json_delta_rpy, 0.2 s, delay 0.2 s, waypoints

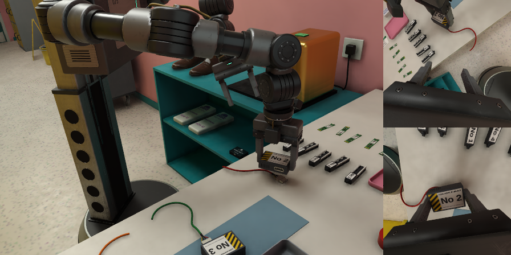R 651 -298 54, 0 -1 -100, 97 -26 1, 75. L 541 -127 155, 37 -31 -87, -93 -9 -36, 72. Camera 682 -1015 542, -29 83 -47, 95 29 -8

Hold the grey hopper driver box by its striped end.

{"right": {"position": {"x": -12.5, "y": 70.2, "z": -10.0}, "rotation": {"roll": 0.1, "pitch": 0.0, "yaw": -19.7}, "grip": 0.59}, "left": {"position": {"x": 8.6, "y": -13.4, "z": -41.1}, "rotation": {"roll": -22.5, "pitch": 10.6, "yaw": 29.8}}}
